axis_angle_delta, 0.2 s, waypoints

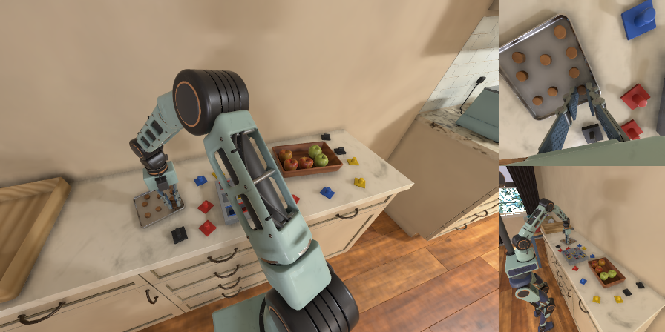R 509 265 32, 0 0 -100, 14 -99 0, 19. Base. Camera -1 110 637, 70 -22 -68, -30 -95 0

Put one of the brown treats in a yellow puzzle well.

position: 0.0 -0.1 0.6; gripper: 1.1
base: 0.0 0.0 0.0
